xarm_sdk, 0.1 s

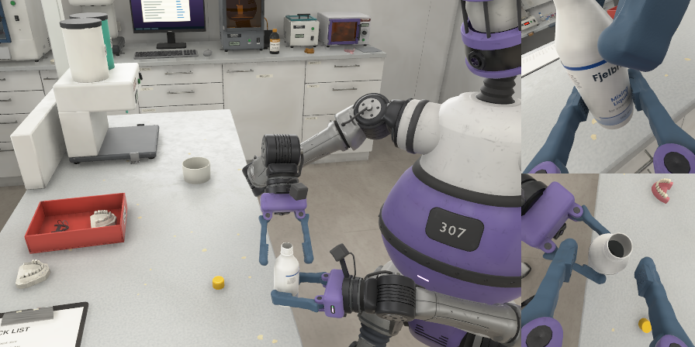R 511 -229 162, 49 40 -77, 63 -77 0, 70. L 524 -224 96, 29 -94 -17, -96 -30 0, 41. Camera 1070 109 687, -72 -51 -47, -58 81 0
right.set_servo_cartesian([511.0, -229.3, 162.2, -179.6, -39.4, 39.0])
right.set_gripper_position(593)
left.set_servo_cartesian([523.8, -224.3, 95.7, -179.9, -79.9, -73.0])
left.set_gripper_position(345)

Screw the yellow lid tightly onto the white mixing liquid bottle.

right.set_servo_cartesian([494.4, -250.2, 187.4, -180.7, -37.8, 43.7])
left.set_servo_cartesian([523.5, -224.3, 96.1, -179.8, -80.0, -72.9])
left.set_gripper_position(264)
